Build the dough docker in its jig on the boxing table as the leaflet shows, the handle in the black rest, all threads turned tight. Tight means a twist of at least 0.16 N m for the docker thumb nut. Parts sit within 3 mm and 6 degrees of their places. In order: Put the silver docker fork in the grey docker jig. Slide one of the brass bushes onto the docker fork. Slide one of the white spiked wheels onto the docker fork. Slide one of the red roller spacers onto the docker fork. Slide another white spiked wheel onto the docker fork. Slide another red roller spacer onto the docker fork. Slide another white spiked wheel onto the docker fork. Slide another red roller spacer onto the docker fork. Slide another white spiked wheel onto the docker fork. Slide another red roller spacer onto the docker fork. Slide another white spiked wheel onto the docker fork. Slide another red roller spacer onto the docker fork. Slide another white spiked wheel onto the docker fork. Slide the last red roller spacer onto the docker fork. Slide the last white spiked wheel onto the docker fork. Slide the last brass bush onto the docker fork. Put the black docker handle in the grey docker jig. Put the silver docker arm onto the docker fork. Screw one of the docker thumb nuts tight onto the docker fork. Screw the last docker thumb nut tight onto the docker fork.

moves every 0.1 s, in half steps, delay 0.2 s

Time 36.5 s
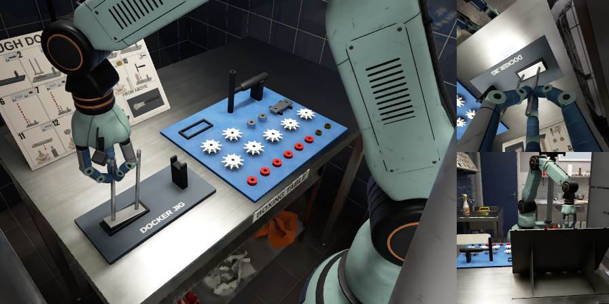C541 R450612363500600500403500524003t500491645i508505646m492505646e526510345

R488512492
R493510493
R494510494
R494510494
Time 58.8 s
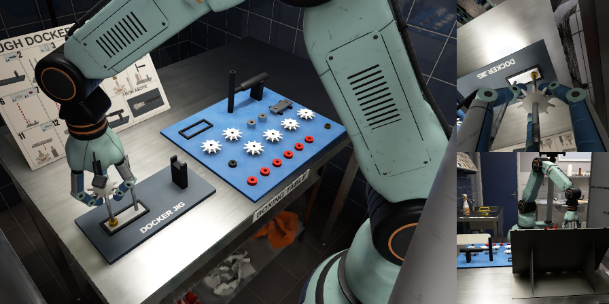C541 R446623360501600500401501514022t500481645i516509645m483510644e520513346

Ri499500500m501500501
R500500500i498500499m502500500
Ri499500500m501500500
Rt500495501i503502500m497502500
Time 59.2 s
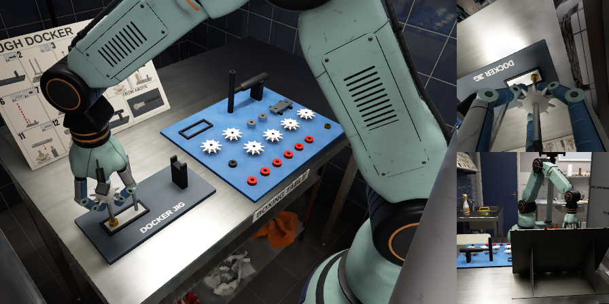C541 R447626360500600500401500514021t500482645i516509645m483509645e518514346

Rt500487502i511507502m490506502
Rt500483502i515509502m486508502
Rt500487501i513508501m488507501
Rt500493500
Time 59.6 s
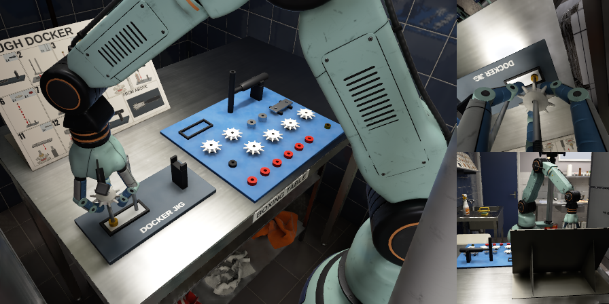C541 R447626360500600500401500514036t500473646i522512646m477513646e518514346

hold
hold
R500498500
R500482500
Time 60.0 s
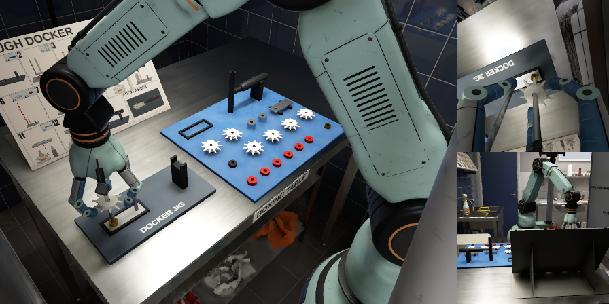C541 R447626360500600500401500514058t500463647i532518647m468518647e518514346

R500458500
R500422500
R502394501
R519390507
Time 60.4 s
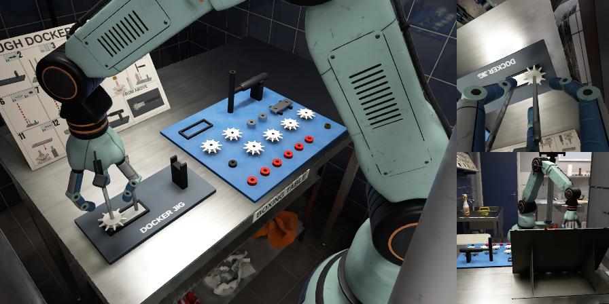C541 R447619360500600500401500514058t500463647i532519647m468518647e520513346

R540404519
R573442538501502498500
R602484551
R618508557
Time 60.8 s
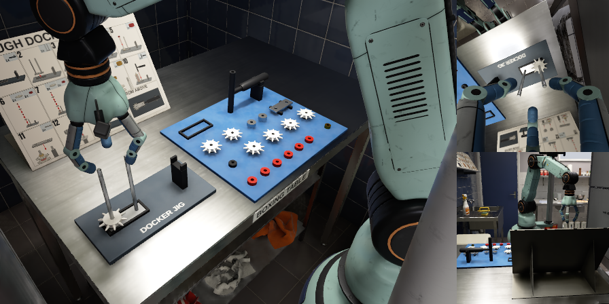C541 R453597363499600500401499514058t500463647i532519647m468518647e532507344

R618520557
R612534555
R607546555
R604558553
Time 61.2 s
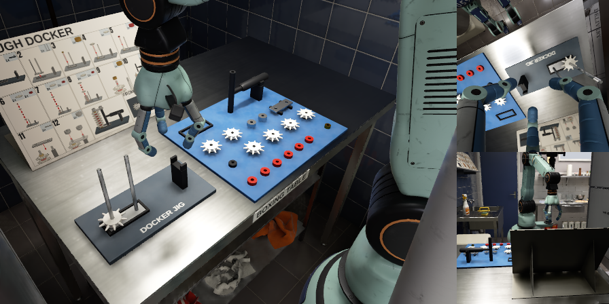C541 R477599375499600500401499514058t500463647i532519647m468518647e548501342

R602568551
R601572550
R599574549
R591578544
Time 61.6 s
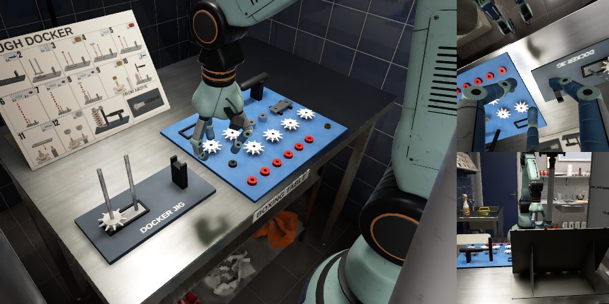C541 R500612386499600500401500514058t500463647i532519647m468518647e555499341

R576578537
R547564523501500498500
R521546509
R506526502
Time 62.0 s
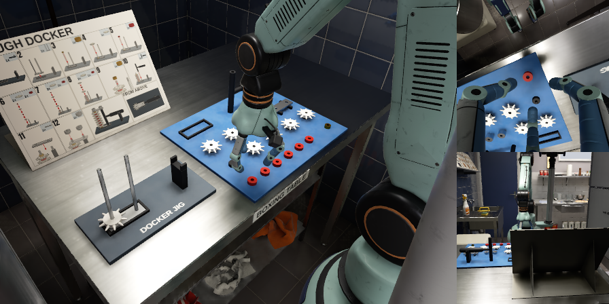C541 R518628395500600499401500514058t500463647i532519647m468518647e553501346

R502514501
hold
hold
hold
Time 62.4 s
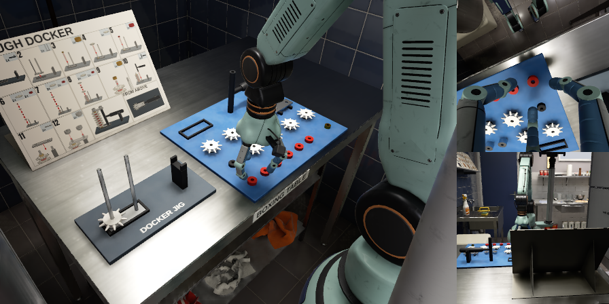C541 R519633396500600500401500514058t500463647i532519647m468518647e550502351

R501512498t500512500i490494500m511494500
R501524498
R500534500t500502499i498499499m503499499
R500538500t500505499i493496498m507496498
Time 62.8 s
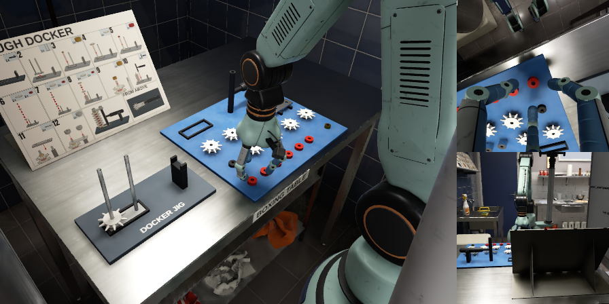C541 R519635396500600500401500514047t500470647i528516647m473516647e549503352

R500534500t500503499i498499499m503498499
R500526500t500506499i494496499m506496499
Ri496498499m504498499
Rt500499501i500500501m499501501
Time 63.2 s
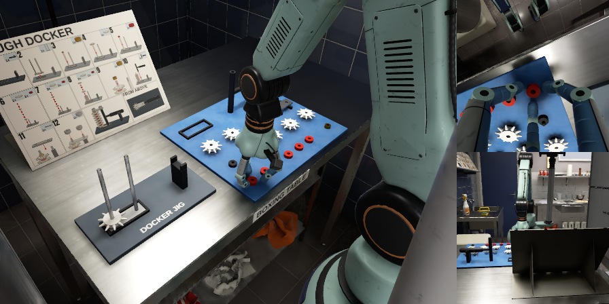C541 R519643396500600500401500514033t500475646i522513645m479512646e545505357

Rt500501500i499500500m501499500
R500502500t500498501i502501501m497502501
Rt500504501i497498501m503498501
Rt500510501i492495501m508495501
R500502500t500511501i491495501m509495501
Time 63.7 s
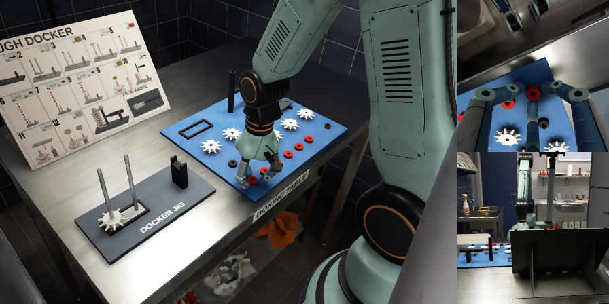C541 R519643396500600500401500514030t500477646i520512645m481511646e544506358

Rt500504499i497498499m503498499
Rt500505496i496498496m504498496
Ri496498496
hold
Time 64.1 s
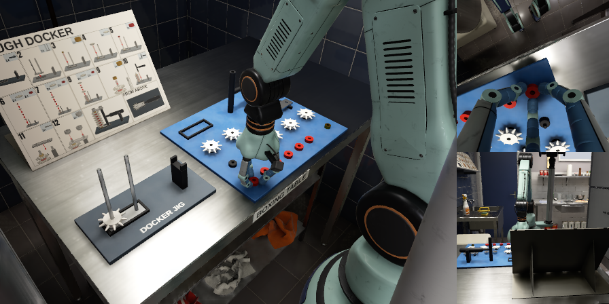C541 R520643396501600500401501514021t500480648i516509647m485509647e545506358

Ri497498499
hold
hold
R498500499
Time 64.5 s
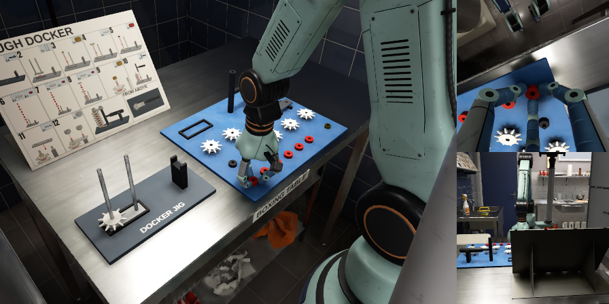C541 R519643396501600500401500514020t500481646i516509646m485509645e544506358

R498486499
R497464498
R485432493
R466410486
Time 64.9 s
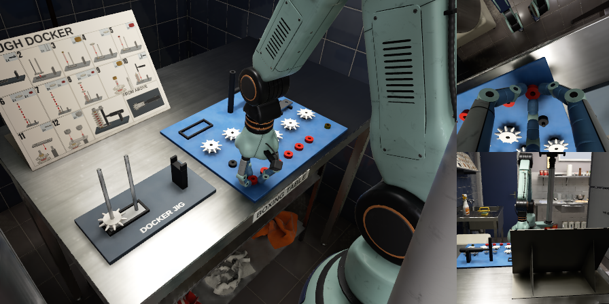C541 R519641396500600500401500514020t500481646i516509646m485509645e545505357

R436408473
R412418463t500503499i495498498
R399422457
R398424456
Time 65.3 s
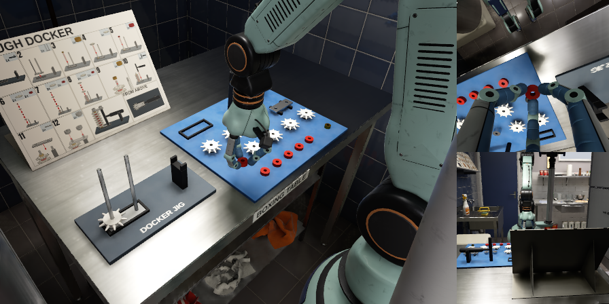C541 R509623391500600501401500514020t500481646i516509646m485509645e552501346

R398426456i496498498m503498499
R398434456
R395446456
R393458455m504498498
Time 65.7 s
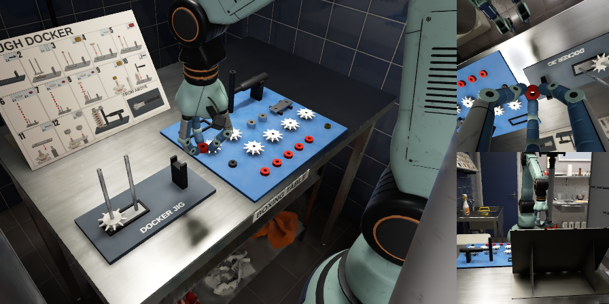C541 R487606381501600501401501514020t500481646i515509646m485509646e552500342

R394472454
R396484455
R399494457
R404498460
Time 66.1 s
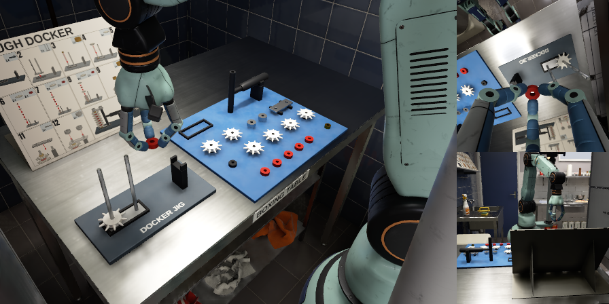C541 R464598371501600501401501514020t500481646i515510646m485509646e543503344

R428502468
R454502480
R476500489
R489500495
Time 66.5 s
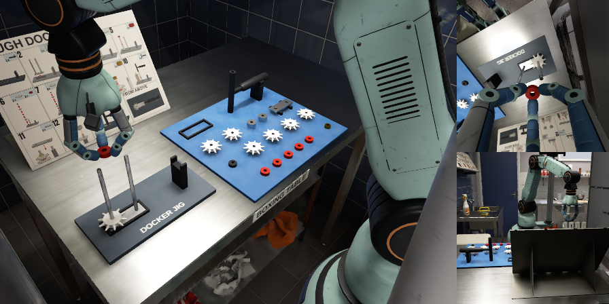C541 R447598364501600500401501514020t500481646i515510646m485509646e529508345

R496500500
hold
hold
hold
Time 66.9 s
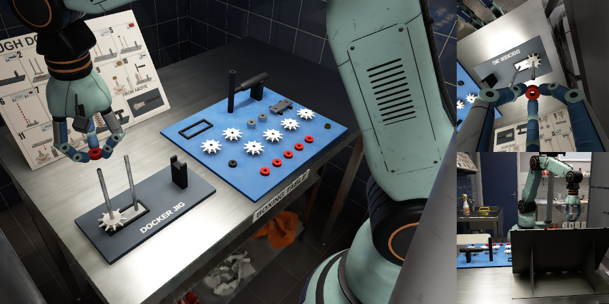C541 R444598363500600500401500514020t500481646i515510646m485509646e526510345

R503506492
R504512486
R505514484
R504512486
R503512492
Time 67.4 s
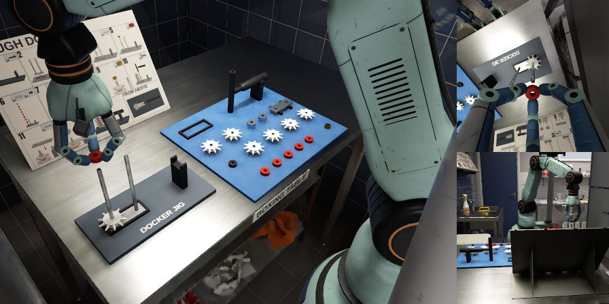C541 R445599361500600500401500514020t500481646i515510646m485509646e526509344

R501512498
R499512502
R499514502
R499524502
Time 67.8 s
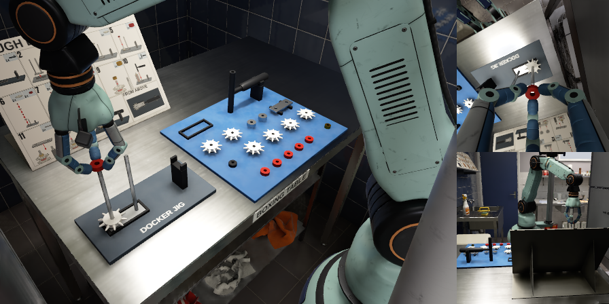C541 R445602359500600500401500514020t500481646i515510646m485509646e526509344

R500538500
R500568500
R500590500
R500586500
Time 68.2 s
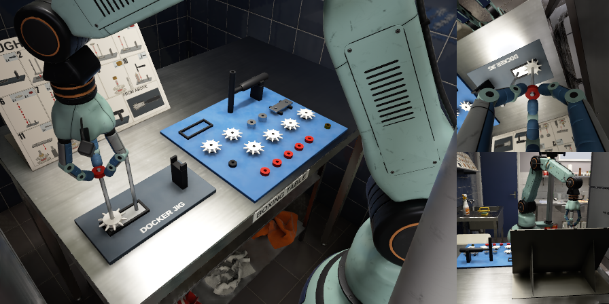C541 R445607360500600500401500514020t500481646i515510646m485509646e524510344

R500564500
R500536500
hold
hold
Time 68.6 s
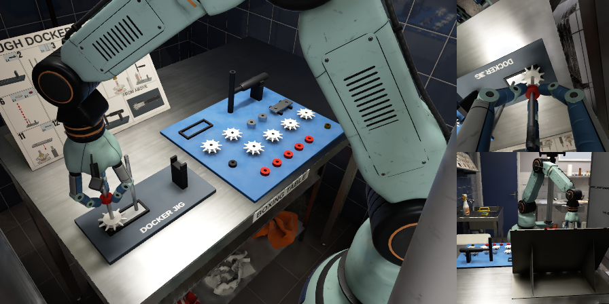C541 R445624360501600500401501514020t500481646i515509646m485509646e518515346

hold
Ri496497498
Rt500502500i497497499m503499499
R500498500t500501500i499499500m501500500
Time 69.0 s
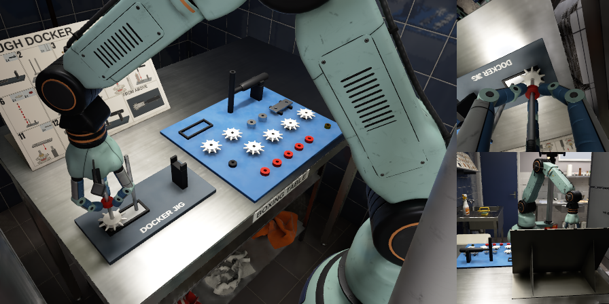C541 R445626360500600500401500514020t500481646i515509646m485509646e517515346

R500494500t500499500i501501500m499501500
R500478500t500497500i502502500m497502500
R500456500t500495500i504503500m495502500
R501420498t500485499i514508500m486508500
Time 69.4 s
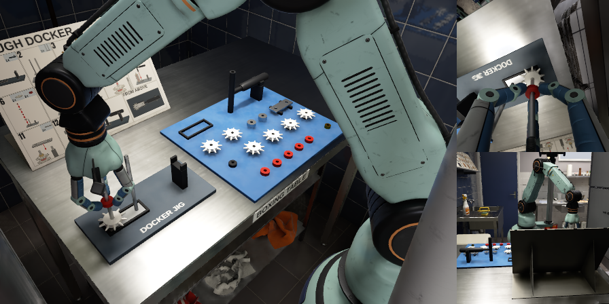C541 R445625360500600500401500514023t500480647i517510646m484510646e517515346

R503392502t500487500m487507501
R521392516t500491500
R542410534
R568448558m498501500
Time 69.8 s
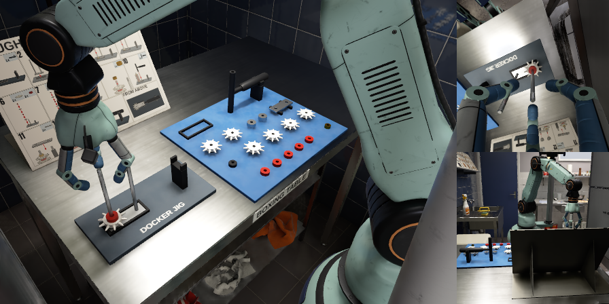C541 R446606360500600500401500514050t500466646i528517646m472516646e524511345

R591484577i501500501
R601506584
R601516584
R599528583
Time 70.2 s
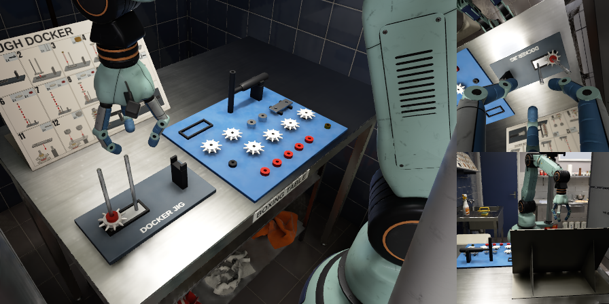C541 R462597374500600500401500514055t500464647i531518647m469518647e538505345

R599538583
R597546582
R596552580
R594554579
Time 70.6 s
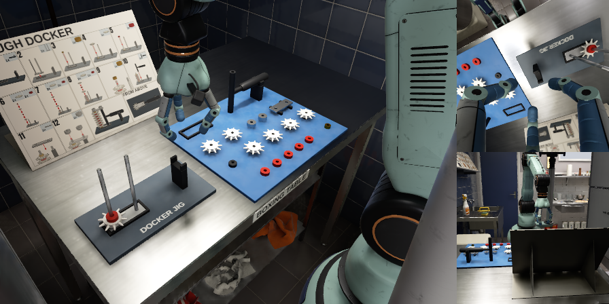C541 R484603392499600499401500514056t500464647i531518647m469518647e547502346

R594554579
R595554578
R594554579
R588562573
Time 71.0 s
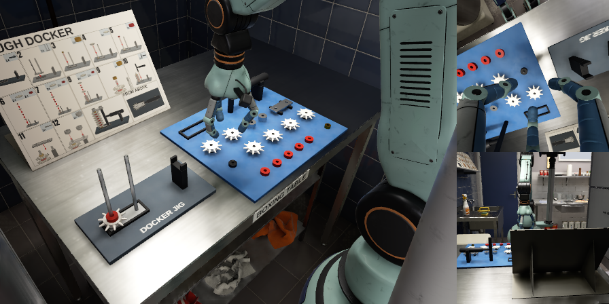C541 R504615409499600499401499514056t500464647i531518647m469518647e548503351

R576566563
R548558540
R518544516
R504528505
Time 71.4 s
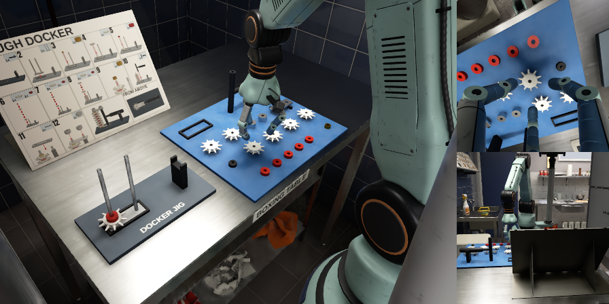C541 R522627424499600499401500514056t500464647i531518647m469518647e548506362

R502514501
R502506501
hold
hold
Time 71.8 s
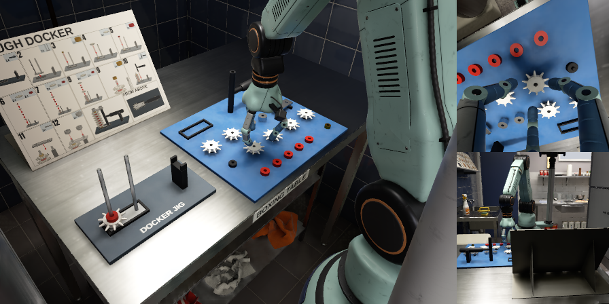C541 R523632425500600500401500514056t500464647i531518647m469518647e547508367

hold
R500512500
R498524499
R498534499
R500538500
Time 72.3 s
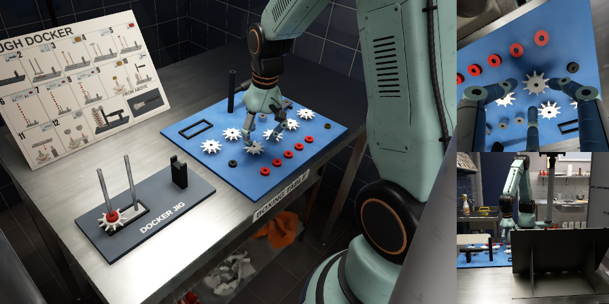C541 R523634425500600500401500514056t500464647i531518647m469518647e546509368

R500534500
R500524500
R500514500
hold
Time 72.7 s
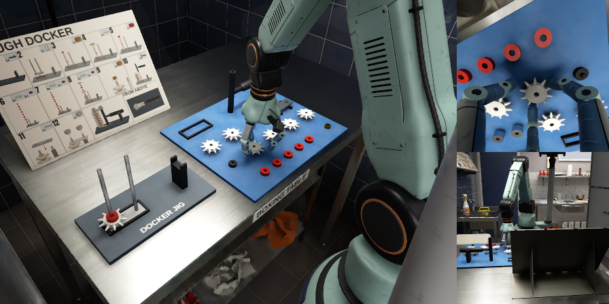C541 R523641425500600500401500514056t500464647i531518647m469518647e544512372

hold
hold
Rt500512500i489494500m510494500
hold
Rt500512500i488493500m511494500
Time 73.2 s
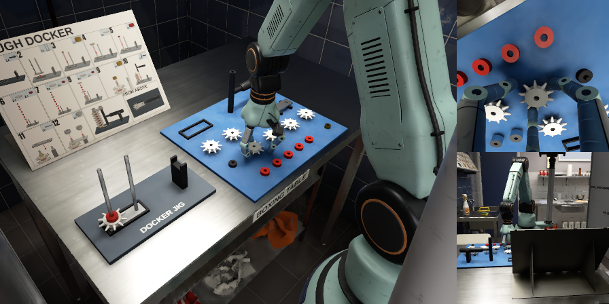C541 R523643425500600500401500514056t500464647i531518647m469518647e544513373

Rt500500499i497499499m502500499
Rt500501498i494498496m505498497
Ri494498496
R500492500t500504499i492497497m508497498
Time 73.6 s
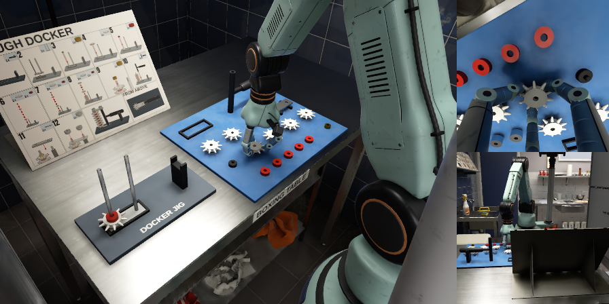C541 R523643425500600500401500514035t500477647i524513648m476513648e544513373

R500476500t500503500i493497498
R493450493
R477422480
R453414463
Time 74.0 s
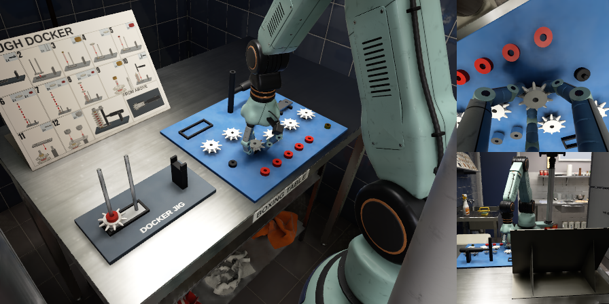C541 R523641425500600500401500514032t500479645i523511646m477511646e544512372

R426426445
R410440433
R403442428
R405442430
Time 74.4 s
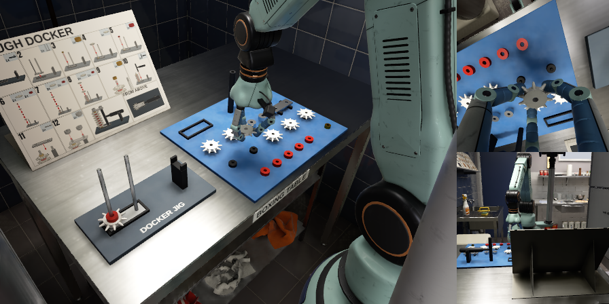C541 R513624417500600501401500514032t500479645i523511646m477511646e547505359

R405442430
R403444428
R403448428
R403454428
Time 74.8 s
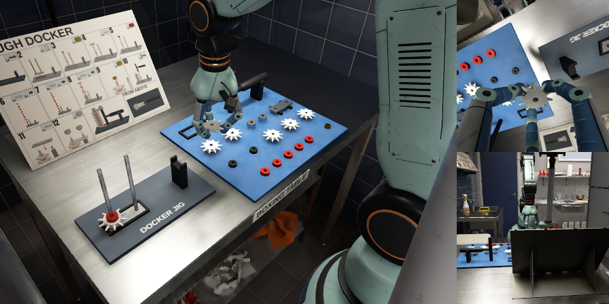C541 R492611402501600501401500514032t500479645i523511646m477511646e546503350

R405466430
R407476431
R407486431
R409494434
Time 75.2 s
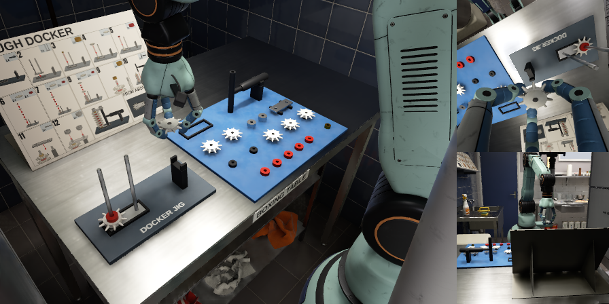C541 R472601386501600501401501514032t500479645i523511646m477511646e542503347

R411498436
R426500445
R448502462
R472502477
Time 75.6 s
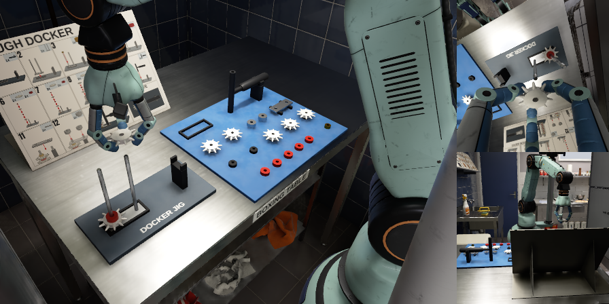C541 R452598372501600501401501514032t500479645i523511646m477511646e531507346

R486500489
R493500496
hold
hold
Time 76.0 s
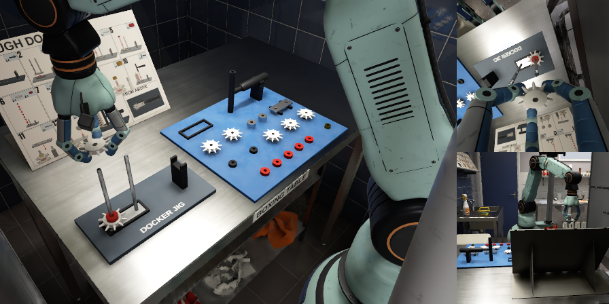C541 R445599366501600500401501514032t500479645i523511646m477511646e526510346

hold
R504508486
R507516474
R511520472
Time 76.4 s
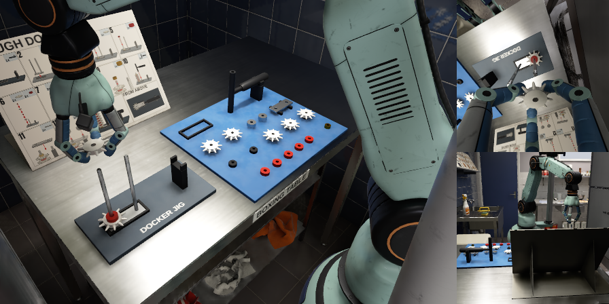C541 R444599365500600500401500514032t500479645i523511646m477511646e525510346

R509520475
R505518484
R502514494
R501512503
